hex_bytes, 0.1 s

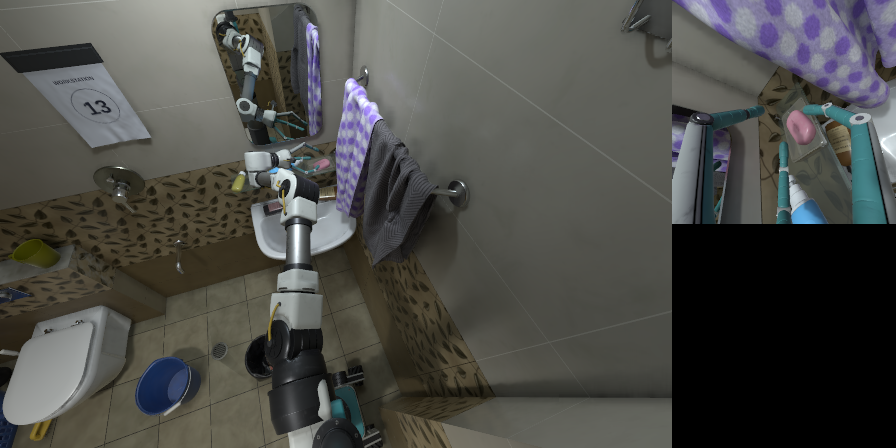R -99 788 917, 74 41 53, -32 91 -25, 68, tips 0 -40 199, 35 20 199, -35 20 199. Base. Head -105 55. Camera 1956, 0 82 57, 100 0 0

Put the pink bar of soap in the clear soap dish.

8748277017C67BE7DC9C2800800800800800800800800800800800800800800
